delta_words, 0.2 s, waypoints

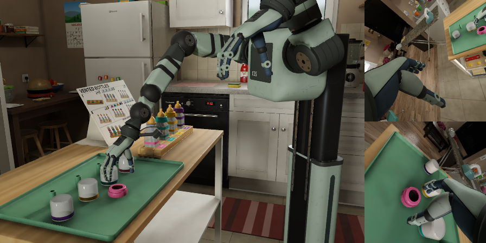R -198 380 934, 0 100 1, -73 1 -68, 73, tips 12 -3 105, 20 82 106, 6 83 106, -9 33 55. L 121 48 621, 0 100 0, 96 0 26, 81, tips 13 10 103, 18 -89 104, 3 -90 105, -11 -90 102. Base. Camera 442, 0 23 97, 100 1 0

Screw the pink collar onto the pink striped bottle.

R left 6 down 12 near 22 ccw 6 open 1t500500500i500501500m500500500r500500500 L right 0 tipaway 0 B500500500
